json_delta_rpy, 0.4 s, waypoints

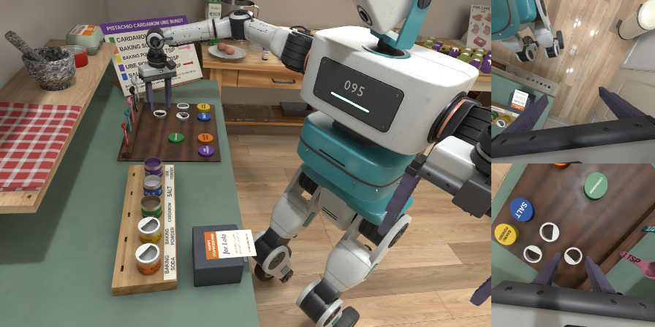R 239 -715 53, 0 0 -100, 100 -3 0, 61. L 348 301 331, 0 0 -100, 0 100 0, 128. Base. Camera 757 314 684, -56 -56 -62, -76 64 11

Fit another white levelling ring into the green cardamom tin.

{"right": {"position": {"x": 1.2, "y": -0.3, "z": -26.0}, "grip": 0.41}, "left": {"position": {"x": 0.1, "y": 0.0, "z": 0.1}}}
